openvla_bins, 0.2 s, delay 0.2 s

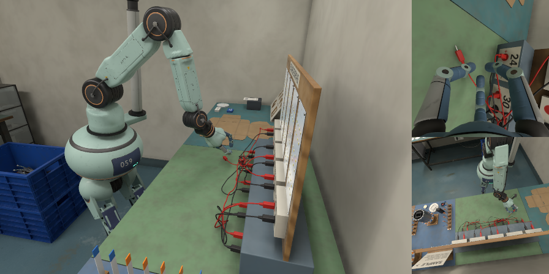R 102 52 1067, 57 48 66, 80 -15 -59, 21, tips 0 -19 147, 16 9 146, -16 10 146. Base. Camera 556, -1 -92 -40

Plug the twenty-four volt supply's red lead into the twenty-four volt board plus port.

128 133 129 130 102 115 38 128 128 128 128 128 128 128 128 128 128 128 128
